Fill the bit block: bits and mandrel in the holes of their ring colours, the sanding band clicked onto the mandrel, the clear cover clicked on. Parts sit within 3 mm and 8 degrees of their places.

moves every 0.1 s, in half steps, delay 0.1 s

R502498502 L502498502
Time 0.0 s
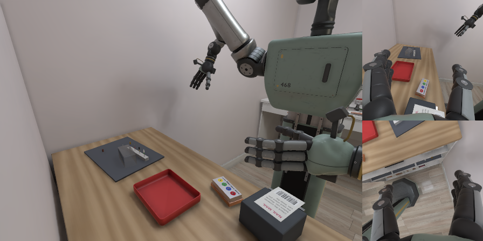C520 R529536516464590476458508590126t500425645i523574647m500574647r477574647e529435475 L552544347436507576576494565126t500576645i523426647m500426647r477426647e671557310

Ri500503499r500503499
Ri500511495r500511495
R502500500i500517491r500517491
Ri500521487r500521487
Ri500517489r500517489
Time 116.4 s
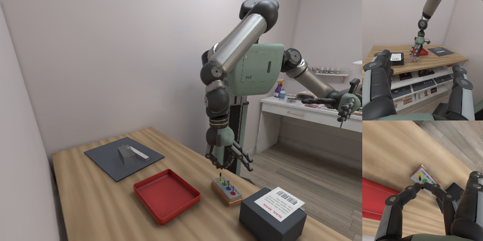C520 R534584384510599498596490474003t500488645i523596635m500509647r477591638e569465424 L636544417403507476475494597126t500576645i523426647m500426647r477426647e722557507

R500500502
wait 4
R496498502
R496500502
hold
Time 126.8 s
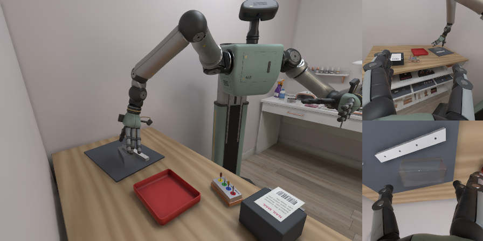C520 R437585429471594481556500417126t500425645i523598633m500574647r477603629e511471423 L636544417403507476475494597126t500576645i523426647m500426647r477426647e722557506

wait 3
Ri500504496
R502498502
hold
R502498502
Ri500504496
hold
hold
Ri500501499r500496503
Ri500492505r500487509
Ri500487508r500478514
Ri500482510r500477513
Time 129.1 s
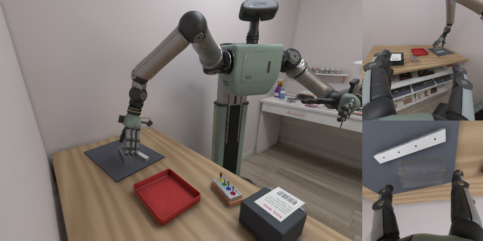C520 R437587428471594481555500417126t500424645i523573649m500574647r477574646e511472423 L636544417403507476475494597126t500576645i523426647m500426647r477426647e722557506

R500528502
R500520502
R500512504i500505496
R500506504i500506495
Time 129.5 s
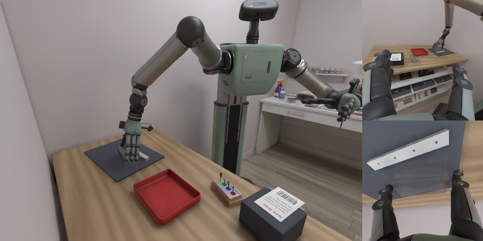C520 R437593428471594482554500416126t500425645i523573649m500574647r477574646e509476422 L636544417403507476475494597126t500576645i523426647m500426647r477426647e722557506

Ri500504496
Ri500500499
Ri500498501
hold
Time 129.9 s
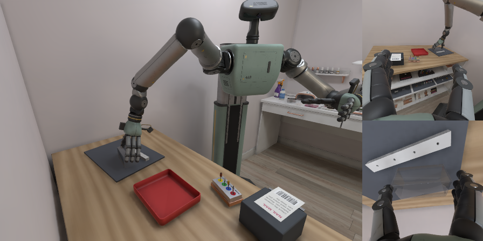C520 R437594428471594482554500416126t500425645i523576646m500574647r477574646e509477422 L636544417403507476475494597126t500576645i523426647m500426647r477426647e722557506

Rt500502500i500496501m500498500r500498500
Rt500505500i500494500m500495500r500494500
Rt500505500i500495500m500495500
Rt500504500i500496500m500495500r500495500
Rt500504500i500495500m500496500r500495500
Rm500496500r500495500
Rt500503500i500496500m500496500r500495500
Rt500503500i500496500m500496500r500495500
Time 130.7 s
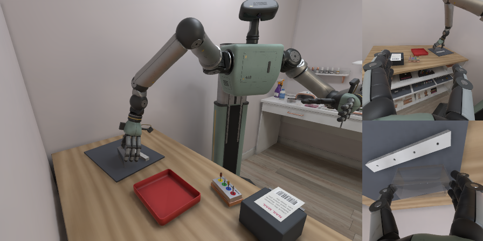C520 R437594428471594482554500416114t500432645i523564647m500565647r477564647e509477422 L636544417403507476475494597126t500576645i523426647m500426647r477426647e722557506

Rt500503500i500496500m500496500r500495500
Rt500503500i500496500m500496500r500495500
Rt500499500i500496500m500496500r500501500
Ri500496500m500496500r500501500
Rt500499500i500501500m500501500
Rt500508501i500499500m500499500r500496500
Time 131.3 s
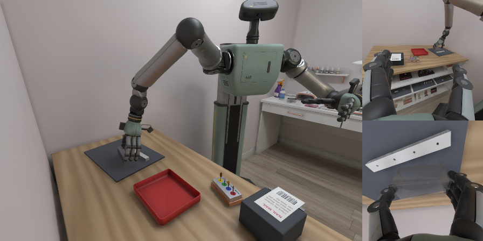C520 R437594428471594482554500416108t500433645i523559647m500559647r477561647e509477422 L636544417403507476475494597126t500576645i523426647m500426647r477426647e722557506

Rt500514502i500497501m500497501r500493501
Rt500517502i500493501m500493501r500491501
Ri500492501m500492501
R500494502i500490501m500491501r500490501
R500490502
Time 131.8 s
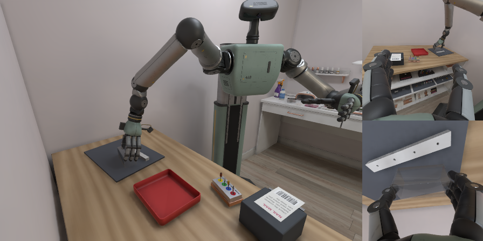C520 R437594428471594482554500416105t500436645i523559647m500560647r477560647e509477422 L636544417403507476475494597126t500576645i523426647m500426647r477426647e722557506

R502480502
R502472502
R500470502
R500472500e507478505
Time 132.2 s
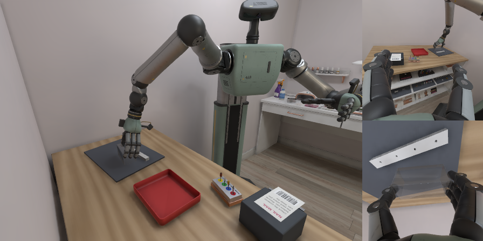C520 R437590428471594482554500416105t500436645i523559647m500559647r477559646e510474422 L636544417403507476475494597126t500576645i523426647m500426647r477426647e722557506

R500476500
R500482502
R502490504
hold
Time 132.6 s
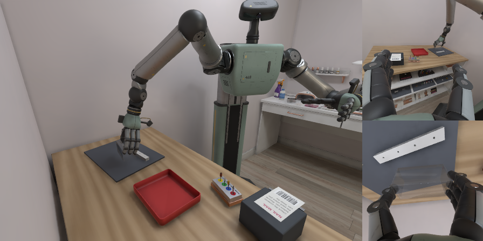C520 R437586428471594482554500416105t500436645i523559647m500559647r477559646e511471423 L636544417403507476475494597126t500576645i523426647m500426647r477426647e722557506

R500496502
hold
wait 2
R502484502500496500500
R508470499500492500500
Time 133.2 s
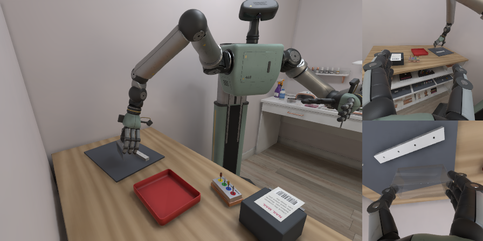C520 R437585428471594482554500416105t500436645i523559647m500559647r477559646e511470423 L636544417403507476475494597126t500576645i523426647m500426647r477426647e722557506

R523468490500478500500
R538472480498464500500
R554478473498452500500
R562482470500444500500
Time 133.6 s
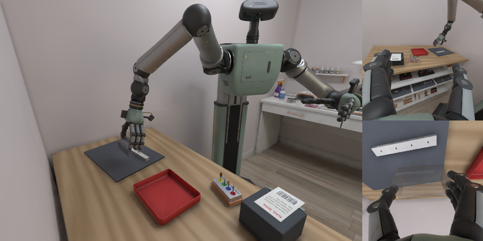C520 R443579425475594476570500428105t500436645i523559647m500559647r477559646e514467424 L636544417403507476475494597126t500576645i523426647m500426647r477426647e722557506

R565484468500442500500
R565484466498442500500
R567486466498440498500
R567488466500440498500
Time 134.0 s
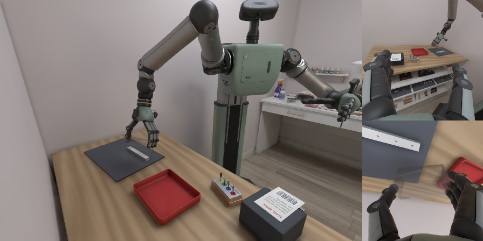C520 R458576417488594468594500465105t500436645i523559647m500559647r477559646e520464423 L636544417403507476475494597126t500576645i523426647m500426647r477426647e722557506

R567488466500440500500
R565488466500442500500
R567490466498442498500
R567492466498440498500
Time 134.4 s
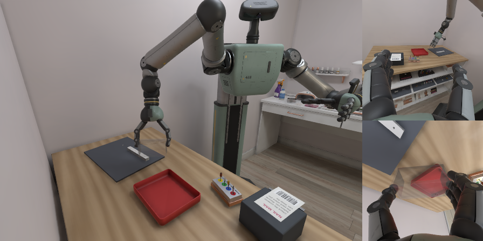C520 R473574409503594467600500509105t500436645i523559647m500559647r477559646e526463422 L636544417403507476475494597126t500576645i523426647m500426647r477426647e722557506

R565492466500440500500
R565492466500442500500e528498497
R567494464498442498500e519482506
R567494464498442498500e517484507
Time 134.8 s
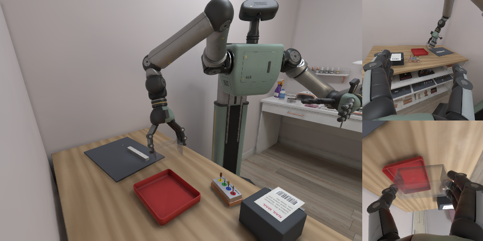C520 R488573401517594471586500552105t500436645i523559647m500559647r477559646e532463421 L636544417403507476475494597126t500576645i523426647m500426647r477426647e722557507

R567494464498442498500e528498497
R567498464500440500500e535512491
R567500464500442500500e533512491
R569498464498442498500e520498500
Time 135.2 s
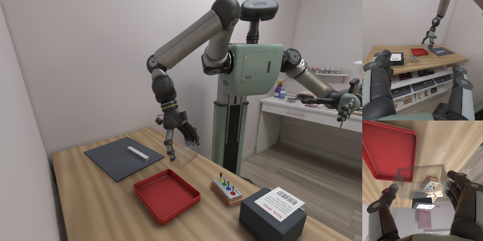C520 R502573393528594482555500584105t500436645i523559647m500559647r477559646e538462421 L636544417403507476475494597126t500576645i523426647m500426647r477426647e722557507

R567498466498442498500e518498500
R567500466498442500500e526512494
R569502464500442500500
R569502464500442498500
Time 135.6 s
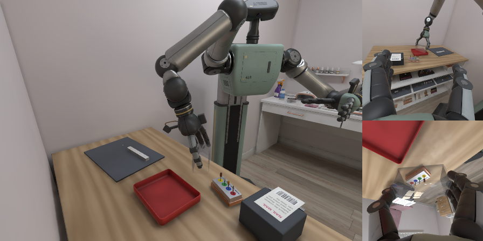C520 R518573385533594496513500599105t500436645i523559647m500559647r477559646e543463421 L636544417403507476475494597126t500576645i523426647m500426647r477426647e722557507

R563502464498444498500
R559504468498446498500
R552506475498456500500
R540510480498466500500
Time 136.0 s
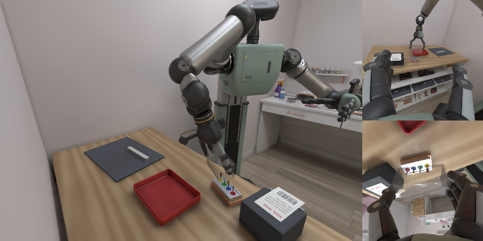C520 R532574378532594510472499596105t500436645i523559647m500559647r477559646e549469418 L636544417403507476475494597126t500576645i523426647m500426647r477426647e722557507

R525516488500482500500
R510518497
R500512502
R498506502
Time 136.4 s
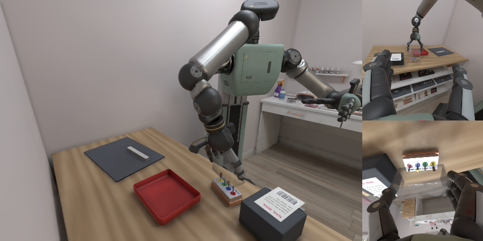C520 R536578375530594514461499592105t500436645i523559647m500559647r477559646e552473417 L636544417403507476475494597126t500576645i523426647m500426647r477426647e722557507

hold
hold
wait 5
R500512504498500502500
R503524506498500504500
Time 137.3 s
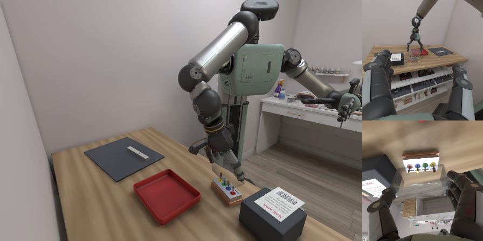C520 R536579375531594514461499592105t500436645i523559647m500559647r477559646e552474416 L636544417403507476475494597126t500576645i523426647m500426647r477426647e722557507

R502530504
R500530502500500502500
R498522502
R498512502
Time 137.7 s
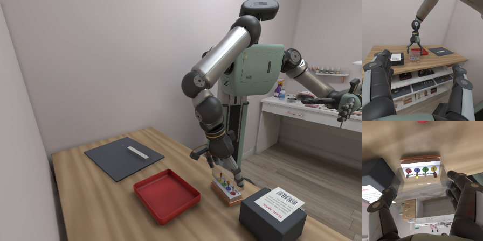C520 R537585376529595514461499592105t500436645i523559647m500559647r477559646e553478415 L636544417403507476475494597126t500576645i523426647m500426647r477426647e722557507

hold
hold
hold
hold
hold
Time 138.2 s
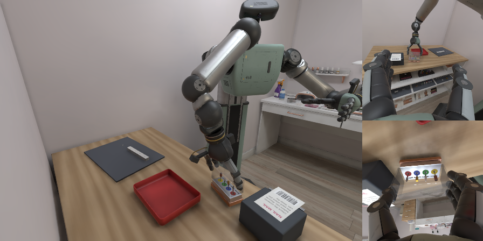C520 R536587376528595513461499592105t500436645i523559647m500559647r477559646e553479415 L636544417403507476475494597126t500576645i523426647m500426647r477426647e722557507

R498498502
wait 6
R500502502
R500504502
R500506502
R500506502
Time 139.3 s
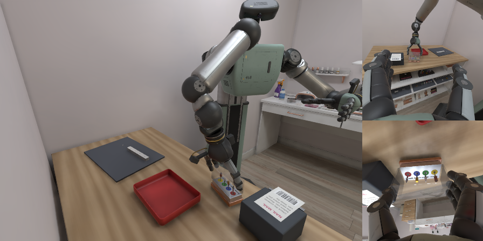C520 R536588376528595514461498592105t500436645i523559647m500559647r477559646e553479415 L636544417403507476475494597126t500576645i523426647m500426647r477426647e722557507

R500510502
R500512502
R498510502
R498508502
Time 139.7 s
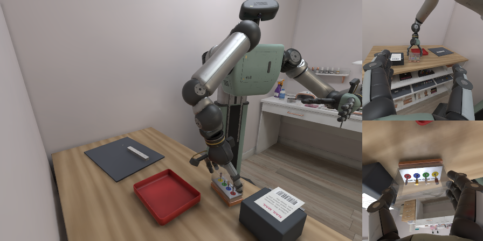C520 R537590376528595514461498592105t500436645i523559647m500559647r477559646e553481414 L636544417403507476475494597126t500576645i523426647m500426647r477426647e722557507

R500506502
R500504502
hold
hold
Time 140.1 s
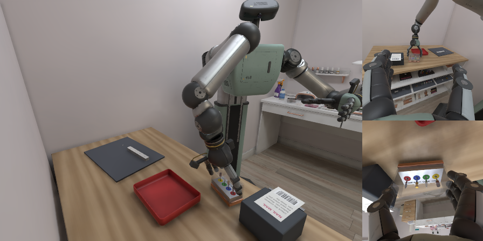C520 R536592376528595514461499592105t500436645i523559647m500559647r477559646e553482414 L636544417403507476475494597126t500576645i523426647m500426647r477426647e722557507

hold
Rt500513502i500492501m500492501r500491501
Rt500506501i500497501m500497501r500496501
Rt500499500i500501500m500501500r500501500
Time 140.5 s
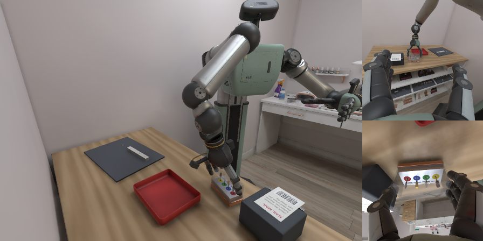C520 R536592376528595514461499592105t500436645i523559647m500559647r477559646e553482414 L636544417403507476475494597126t500576645i523426647m500426647r477426647e722557507

hold
Rt500499500m500501500r500501500
Ri500501500m500501500r500501500
Rt500499500i500502500m500502500r500502500
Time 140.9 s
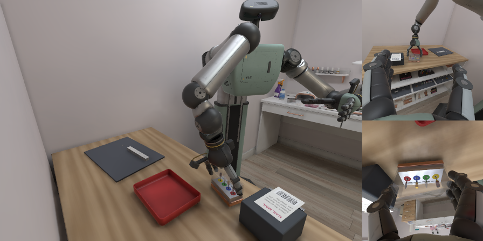C520 R536592376528595514461499592109t500434645i523560647m500561647r477561646e553482414 L636544417403507476475494597126t500576645i523426647m500426647r477426647e722557507

Rt500495500i500507500m500505500r500506500
Rt500494500i500507500m500507500r500507500
Rt500497500
Ri500502500
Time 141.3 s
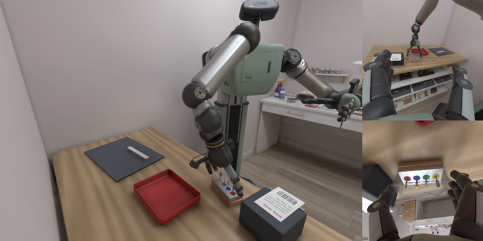C520 R536592376528595514461499592118t500430645i523566647m500566647r477566646e553482414 L636544417403507476475494597126t500576645i523426647m500426647r477426647e722557507

hold
hold
R498494502
R498486502
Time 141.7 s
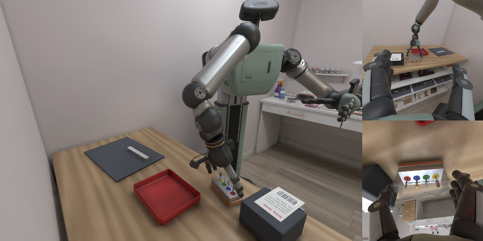C520 R536592376528595514461499592121t500429645i523568647m500568647r477569646e553482414 L636544417403507476475494597126t500576645i523426647m500426647r477426647e722557507

R500474502
R500464502
R500466502
R500474502
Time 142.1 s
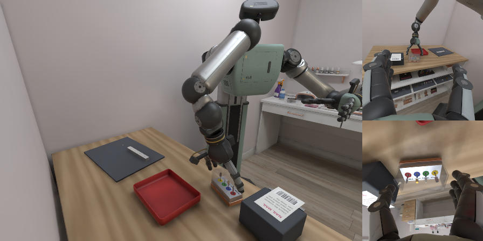C520 R536587376528595513461499592121t500429645i523568647m500568647r477568646e554479415 L636544417403507476475494597126t500576645i523426647m500426647r477426647e722557507

R500486504
R500492502
hold
hold
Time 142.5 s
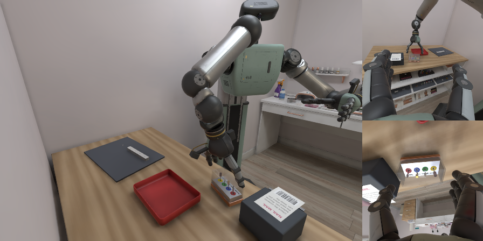C520 R536583376528595513461499592121t500429645i523568647m500568647r477568646e554477416 L636544417403507476475494597126t500576645i523426647m500426647r477426647e722557507

R500500502t500502500i500499500r500499500
R502500504502500500500t500506500i500496500m500496500r500495500
R502500504t500509500i500493500m500493500r500492500
R504500504502500500500t500511500i500490500m500490500r500490500
R504500504502500502500t500509500i500489500m500490500r500490500
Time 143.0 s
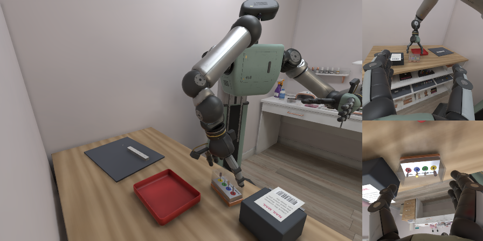C520 R537583376528595514461498592112t500434645i523564647m500565647r477564647e554477416 L636544417403507476475494597126t500576645i523426647m500426647r477426647e722557507

R504500504502500502500t500507500i500489500m500489500r500489500
R504500504502500502500t500505500i500489500m500489500r500489500
R506500503504500500500t500506500i500490500m500489500r500490500
R506500503t500507500i500495500m500496500r500495500
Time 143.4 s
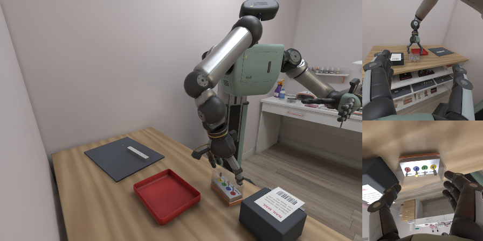C520 R538584376527595516461496592090t500444645i523551647m500552647r477551646e555477416 L636544417403507476475494597126t500576645i523426647m500426647r477426647e722557507

R504500504502500502500t500508500i500496500m500495500r500496500
Rt500501500i500499500m500499500r500499500
R502498502t500507500i500493500m500493500r500493500
R500502502t500499500i500499500m500499500r500499500
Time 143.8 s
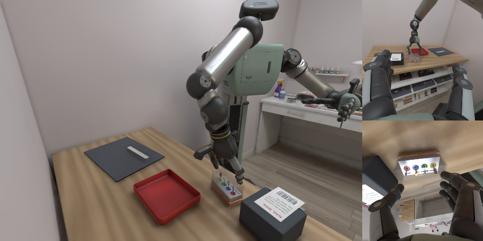C520 R539584376527595518461494592078t500450645i523545647m500545647r477545646e555478416 L636544417403507476475494597126t500576645i523426647m500426647r477426647e722557507

R500506502t500503500
R498510504t500505500i500499500m500498500r500499500
R498512504t500518498i500491499m500491499r500492499
R498516502t500521497i500489499m500489499r500490499
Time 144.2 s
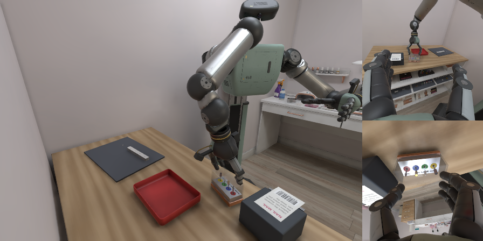C520 R539585376527595518461493592074t500452645i523544646m500543647r477543646e555478415 L636544417403507476475494597126t500576645i523426647m500426647r477426647e722557507

R498522502t500513499i500493500m500496500r500496500
R500526500t500501500i500497501m500503500r500502501
R498528498t500491501m500505500r500505501
R498530500498500496500t500485501i500502503m500508500r500507500
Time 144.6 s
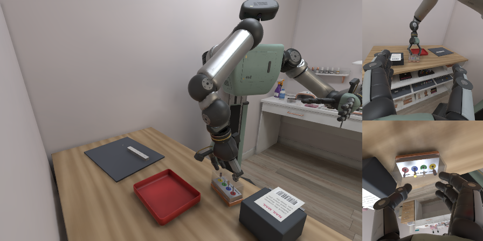C520 R539586377525595519462492592050t500468644i523542644m500536646r477537646e555480415 L636544417403507476475494597126t500576645i523426647m500426647r477426647e722557507

Rt500482501i500502503r500506500
R496502498500500500500t500479502i500503504
Rt500478501 L496500496
Rt500482500i500503502
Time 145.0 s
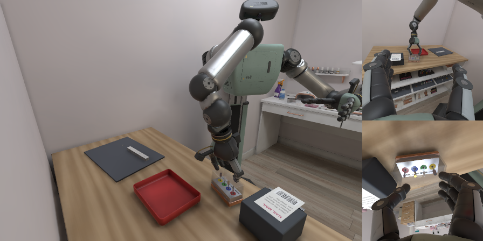C520 R539586377524595519462491592065t500460644i523542646m500543646r477543647e556480415 L636544417403507476475494597126t500576645i523426647m500426647r477426647e722557506

Ri500501500
hold
R498504502t500498500i500505499m500505500r500505500
R498494502i500510499m500508500r500508500
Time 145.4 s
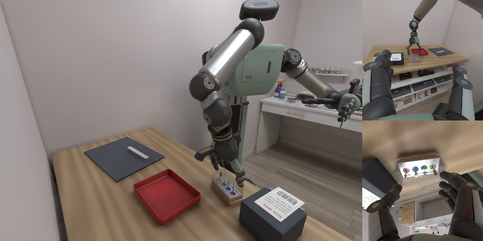C520 R539586376524595519462491592082t500444644i523545647m500544646r477544647e556479415 L636544417403507476475494597126t500576645i523426647m500426647r477426647e722557507

R498478502t500499500i500515499m500511500r500511500
R498458502t500495501i500513500m500511500r500511500
R499444506498500496500t500492501i500510500m500512500r500512500
R501432516t500489500i500509500m500512500r500512500e490442519
